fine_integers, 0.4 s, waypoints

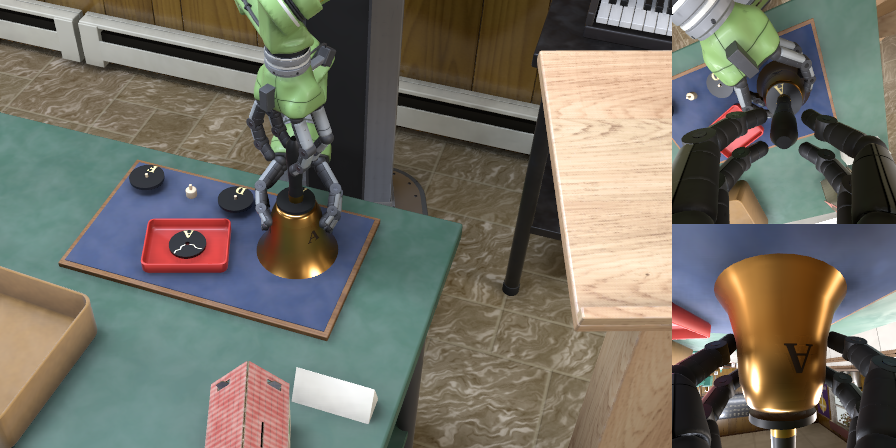R 596 -77 72, 81 -5 -58, 6 100 0, 79, tips 19 -49 147, 18 46 146, -18 40 147, -18 -43 147. L 603 -84 213, 0 0 -100, 66 75 0, 31, tips 19 24 147, 18 -24 146, -18 -23 147, -18 23 147. Base. Camera 1614 -53 1065, -71 2 -70, 2 100 1
59615,-7724,7230,655,21868,-358,7898,1861,-4923,14670,1842,4575,14645,-1842,3966,14671,-1842,-4303,14674,60321,-8437,21284,-11164,-29349,-29,3130,1863,2357,14658,1842,-2374,14644,-1842,-2343,14670,-1842,2346,14662,0,0,0

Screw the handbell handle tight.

59473,-7739,7157,650,21839,-380,6466,1859,-2815,14568,1942,1177,14045,-1742,1267,14073,-1742,-1201,14073,61413,-7686,21452,1579,-31365,33,3140,1877,2345,14682,1842,-2323,14660,-1842,-2363,14689,-1842,2378,14670,40,0,0
